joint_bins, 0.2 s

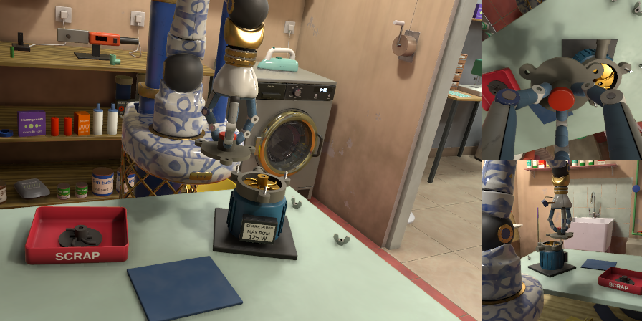R joints 5 9 9 110 -3 61 -39, 452 18 205, 0 -1 -100, 72 69 -1, 30, tips 0 -24 146, 20 11 146, -19 11 145. Torso joints 515. Base. Camera 1257 -263 486, -87 34 -35, 31 94 14

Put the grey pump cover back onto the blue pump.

115 142 134 111 124 132 148 28 128 128 128 128 128 128 128 128 128 128 128 128 128
